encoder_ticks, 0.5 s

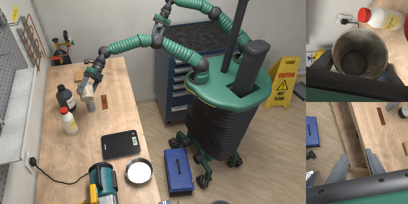R joints -21 54 58 41 -15 78 71, 435 308 319, -19 54 -82, 33 82 47, 40. L joints 45 58 -47 52 -11 45 150, 195 906 274, -44 71 -54, 20 -51 -84, 79. Torso joints 669. Base. Camera -807 1045 1211, 59 -34 -73, -50 -87 0
1804,2657,2706,2515,1872,2938,2860,40,2562,2711,1509,2639,1918,2565,3758,79,669,0,0,2048

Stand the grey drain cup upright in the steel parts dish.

1804,2657,2706,2515,1872,2938,2860,40,2597,2609,1481,2840,1996,2440,3854,70,669,0,0,2048
